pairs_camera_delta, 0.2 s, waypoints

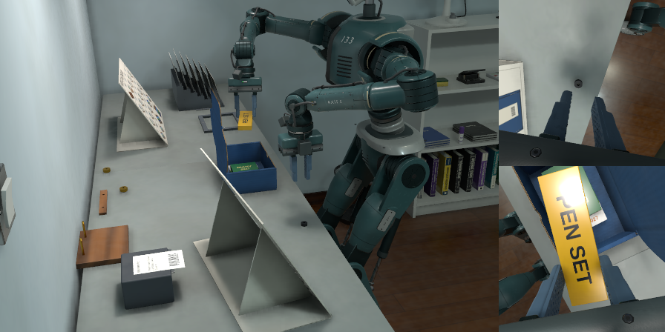R -11 -176 1906, 3 98 18, -100 2 5, 43. L 140 26 1541, 5 91 40, 97 -14 19, 26. Base. Camera 786, -4 -92 -40

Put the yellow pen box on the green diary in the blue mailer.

R: position x=+7 y=+44 z=-22 rotation rx=-0.3 ry=-7.0 rz=-3.0 grip=-10 | L: position x=+0 y=+0 z=+0 | base forward=+0 left=+0 turn_left=+0.0
